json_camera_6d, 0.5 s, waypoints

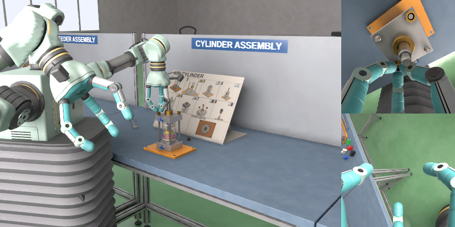R -116 30 698, 63 77 -5, -69 59 43, 86, tips 0 -51 147, 45 25 147, -45 25 147. L -46 -21 1439, 2 97 25, 71 16 -68, 6, tips 0 11 147, 10 -6 146, -9 -6 146. Base. Camera 504, -2 -97 -24
{"right": {"position": [-0.116, 0.030, 0.698], "rotation": [-0.364, 0.233, -0.902, -0.685, 0.589, 0.429], "gripper": 0.086, "thumb": [0.000, -0.051, 0.147], "index": [0.045, 0.025, 0.147], "middle": [-0.045, 0.025, 0.147]}, "left": {"position": [-0.046, -0.021, 1.439], "rotation": [0.703, -0.186, 0.687, 0.711, 0.163, -0.684], "gripper": 0.006, "thumb": [0.000, 0.011, 0.147], "index": [0.010, -0.006, 0.146], "middle": [-0.009, -0.006, 0.146]}, "base": [0.000, 0.000, 0.000]}

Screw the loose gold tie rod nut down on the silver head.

{"right": {"position": [-0.116, 0.030, 0.698], "rotation": [-0.364, 0.232, -0.902, -0.685, 0.589, 0.428], "gripper": 0.086, "thumb": [0.000, -0.051, 0.147], "index": [0.045, 0.025, 0.147], "middle": [-0.045, 0.025, 0.147]}, "left": {"position": [-0.046, -0.011, 1.442], "rotation": [0.694, -0.188, 0.695, 0.720, 0.164, -0.675], "gripper": 0.007, "thumb": [0.000, 0.011, 0.147], "index": [0.011, -0.005, 0.147], "middle": [-0.010, -0.006, 0.146]}, "base": [0.000, 0.000, 0.000]}
